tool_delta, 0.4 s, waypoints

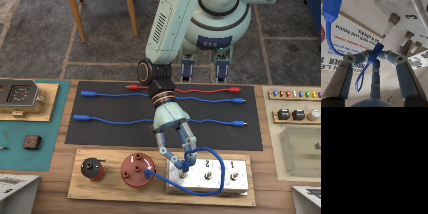R 52 611 169, 30 19 -93, 95 0 31, 17, tips 0 -14 149, 12 12 148, -13 12 148. Base. Camera 772, -1 89 46, 100 1 0

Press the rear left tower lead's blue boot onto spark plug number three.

R501501504500500500485t500525486i498483495m502483495 B500500500
